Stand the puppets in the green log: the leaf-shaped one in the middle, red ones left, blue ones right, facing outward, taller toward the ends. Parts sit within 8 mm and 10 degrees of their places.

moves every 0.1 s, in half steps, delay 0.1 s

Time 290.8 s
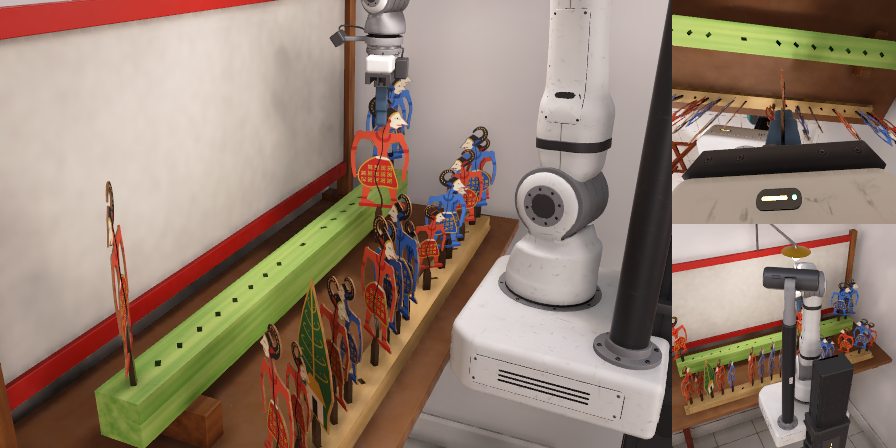C522 R525577570500600501526499597002e591490511

R452496376498530499500
R449494377497530501500
R444492379499530502500
R439490381499530502500
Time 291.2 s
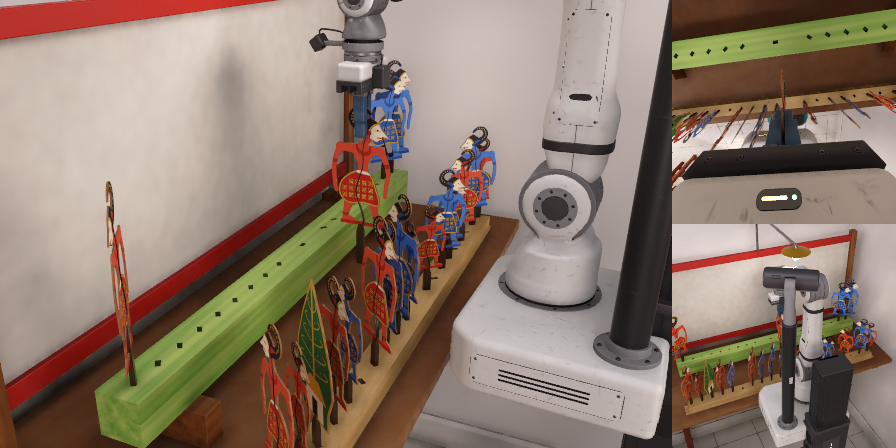C522 R516576548501600501544499590002e595490507

R432486385498530499500
R428484389498532499500
R425482392497532501500
R424480394497530501500
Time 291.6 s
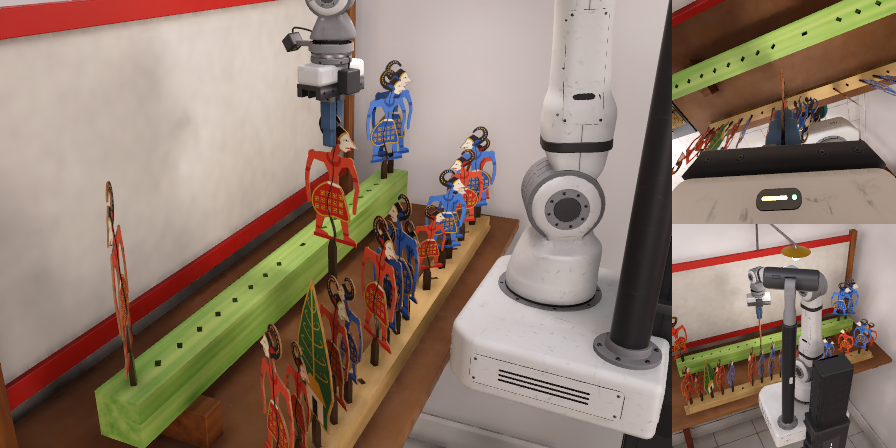C522 R500573520501600501565499576002e589490509

R422478393498530499500
R419480394500530500500
R417482395499530502500
R416484397499530502500
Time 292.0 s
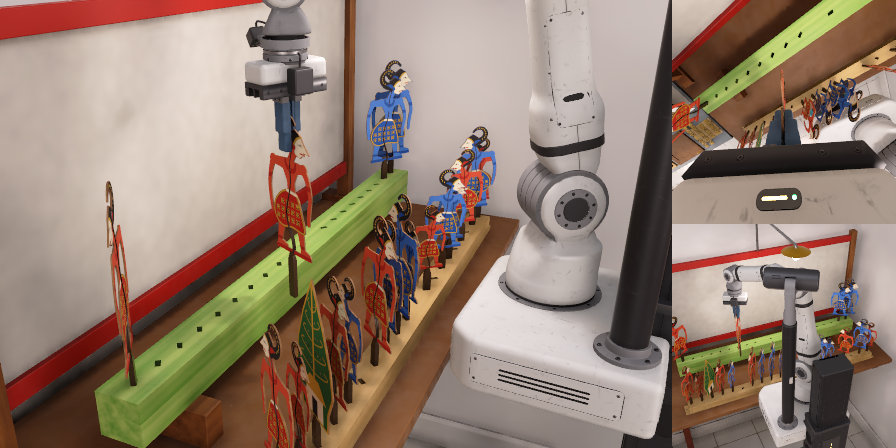C522 R484569498501600501580499560002e575491506

R412488399497530501500
R410492400498530499500
R408498404500530500500
R407504406500528500500
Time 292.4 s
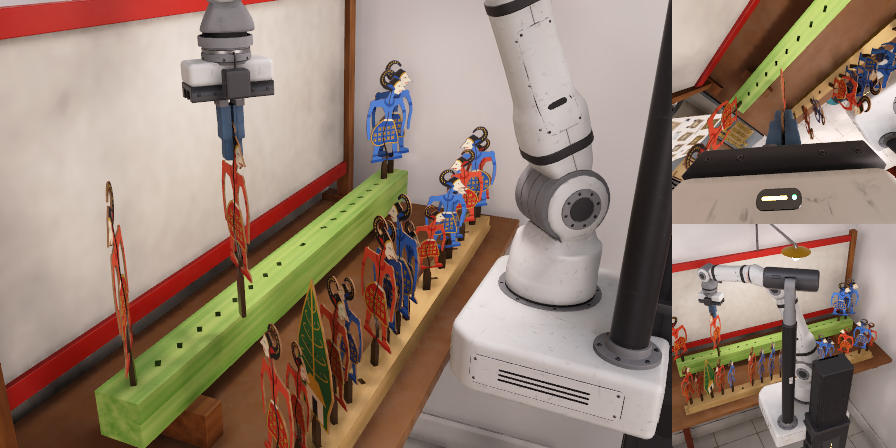C522 R468566479500600500590500544002e556497499

R416514415499526502500
R428518427499522502500
R449516450499516502500
R468512470499510502500
